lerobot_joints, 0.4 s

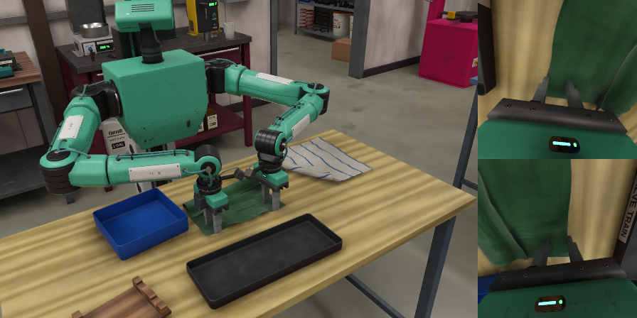R joints 85 27 -88 93 85 -89 -27, 608 -84 14, 1 0 -100, 100 5 1, 36. L joints 84 31 -87 94 84 -90 -23, 614 115 14, 1 0 -100, -100 -7 -1, 36. Torso joints 499. Base. Camera 1462 -489 736, -76 44 -48, 53 85 -4
{"right_j1.pos": 85.0, "right_j2.pos": 27.0, "right_j3.pos": -88.3, "right_j4.pos": 93.2, "right_j5.pos": 85.0, "right_j6.pos": -89.4, "right_j7.pos": -26.9, "right_grip.pos": 33, "left_j1.pos": 84.0, "left_j2.pos": 30.6, "left_j3.pos": -86.8, "left_j4.pos": 93.9, "left_j5.pos": 84.2, "left_j6.pos": -90.1, "left_j7.pos": -22.7, "left_grip.pos": 32, "t1.pos": 499.2, "forward.pos": 0.0, "left.pos": 0.0, "turn_left.pos": 0.0}

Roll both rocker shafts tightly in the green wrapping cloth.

{"right_j1.pos": 84.7, "right_j2.pos": 26.9, "right_j3.pos": -88.4, "right_j4.pos": 92.7, "right_j5.pos": 84.9, "right_j6.pos": -89.2, "right_j7.pos": -27.2, "right_grip.pos": 33, "left_j1.pos": 83.6, "left_j2.pos": 30.4, "left_j3.pos": -87.0, "left_j4.pos": 93.6, "left_j5.pos": 83.9, "left_j6.pos": -89.7, "left_j7.pos": -22.8, "left_grip.pos": 32, "t1.pos": 498.8, "forward.pos": 0.0, "left.pos": -0.1, "turn_left.pos": 0.0}
